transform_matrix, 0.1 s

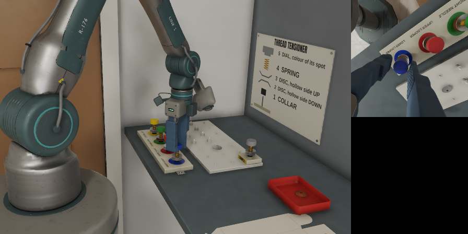R 434 -173 64, -1 0 -100, 98 -17 -1, 38. Base. Camera -549 -507 517, 89 32 -33, 34 -94 2
matrix: 0.173 0.985 -0.007 0.434 0.985 -0.173 -0.001 -0.173 -0.002 -0.007 -1.000 0.064; gripper: 0.038
base: 0.000 0.000 0.000

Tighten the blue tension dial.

matrix: -0.301 0.953 -0.007 0.434 0.954 0.301 -0.004 -0.164 -0.001 -0.008 -1.000 0.064
